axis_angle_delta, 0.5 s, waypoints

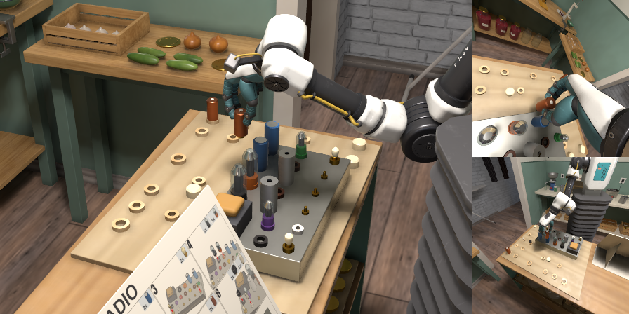R 446 -375 191, 1 0 -100, 56 -83 1, 20, tips 16 28 124, 23 64 125, 6 63 125, -10 43 56, -22 41 51. Base. Camera 483 873 882, -2 -85 -53, -100 2 0

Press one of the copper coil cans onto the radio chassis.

position: -10.3 -0.3 -2.0; rotation: 0.28 0.95 -0.10 0.6; gripper: 0.5; thumb: 0.2 1.6 -0.5; index: -0.1 -0.9 -0.3; middle: 0.0 -0.7 -0.3; ring: 0.0 0.0 0.0; little: 0.0 0.0 0.0
base: 0.0 0.0 0.0
